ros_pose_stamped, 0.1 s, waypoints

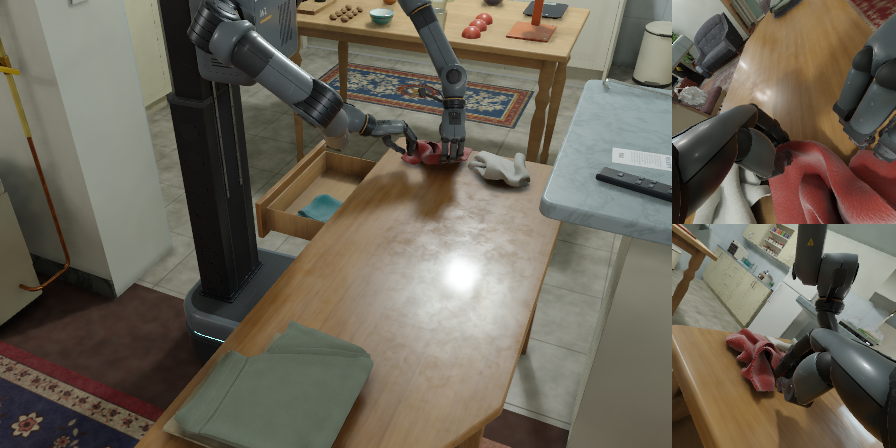R 434 175 773, 41 21 -89, 79 41 46, 2, tips 15 40 120, 25 58 125, 6 58 124, -13 56 121. L 558 172 775, -5 11 -99, -38 92 12, 2, tips 17 -42 121, 25 -61 125, 6 -60 125, -13 -54 121. Base. Camera 883 -1440 1657, -32 76 -57, 93 38 -1
right_pose: {position: {x: 0.4344, y: 0.1750, z: 0.7729}, orientation: {x: 0.502, y: 0.832, z: 0.202, w: 0.122}}
right_gripper: {position: 0.0017}
right_thumb: {thumb_x: 0.0153, thumb_y: 0.0399, thumb_z: 0.1201}
right_index: {index_x: 0.0245, index_y: 0.0584, index_z: 0.1254}
right_middle: {middle_x: 0.0056, middle_y: 0.0578, middle_z: 0.1243}
right_ring: {ring_x: -0.0133, ring_y: 0.0557, ring_z: 0.1212}
left_pose: {position: {x: 0.5584, y: 0.1721, z: 0.7752}, orientation: {x: 0.193, y: -0.979, z: -0.060, w: 0.015}}
left_gripper: {position: 0.0021}
left_thumb: {thumb_x: 0.0174, thumb_y: -0.0420, thumb_z: 0.1208}
left_index: {index_x: 0.0248, index_y: -0.0614, index_z: 0.1249}
left_middle: {middle_x: 0.0056, middle_y: -0.0597, middle_z: 0.1245}
left_ring: {ring_x: -0.0132, ring_y: -0.0539, ring_z: 0.1213}
base: {forward: 0.0000, left: 0.0000, turn_left: 0.000}

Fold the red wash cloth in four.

right_pose: {position: {x: 0.4314, y: 0.1748, z: 0.7678}, orientation: {x: 0.485, y: 0.832, z: 0.234, w: 0.136}}
right_gripper: {position: 0.0222}
right_thumb: {thumb_x: 0.0153, thumb_y: 0.0258, thumb_z: 0.1224}
right_index: {index_x: 0.0255, index_y: 0.0683, index_z: 0.1258}
right_middle: {middle_x: 0.0056, middle_y: 0.0670, middle_z: 0.1253}
right_ring: {ring_x: -0.0143, ring_y: 0.0661, ring_z: 0.1212}
left_pose: {position: {x: 0.5584, y: 0.1720, z: 0.7754}, orientation: {x: 0.193, y: -0.979, z: -0.060, w: 0.015}}
left_gripper: {position: 0.0008}
left_thumb: {thumb_x: 0.0206, thumb_y: -0.0652, thumb_z: 0.1095}
left_index: {index_x: 0.0228, index_y: -0.0408, index_z: 0.1166}
left_middle: {middle_x: 0.0056, middle_y: -0.0502, middle_z: 0.1202}
left_ring: {ring_x: -0.0134, ring_y: -0.0545, ring_z: 0.1213}
